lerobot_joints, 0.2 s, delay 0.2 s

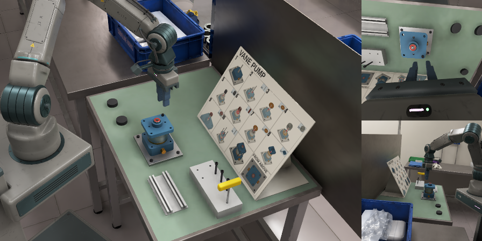R joints -30 45 -83 121 52 64 119, 409 -209 170, 1 0 -100, 30 95 0, 22. Torso joints 509. Base. Camera -439 -953 1047, 60 47 -65, 63 -78 1
{"j1.pos": -29.9, "j2.pos": 44.9, "j3.pos": -82.9, "j4.pos": 120.8, "j5.pos": 51.8, "j6.pos": 63.9, "j7.pos": 118.8, "grip.pos": 20, "t1.pos": 508.9, "forward.pos": 0.0, "left.pos": 0.0, "turn_left.pos": 0.0}

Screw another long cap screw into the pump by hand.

{"j1.pos": -11.5, "j2.pos": 36.9, "j3.pos": -71.0, "j4.pos": 112.6, "j5.pos": 41.0, "j6.pos": 61.1, "j7.pos": 78.2, "grip.pos": 20, "t1.pos": 508.8, "forward.pos": 0.0, "left.pos": 0.0, "turn_left.pos": 0.0}
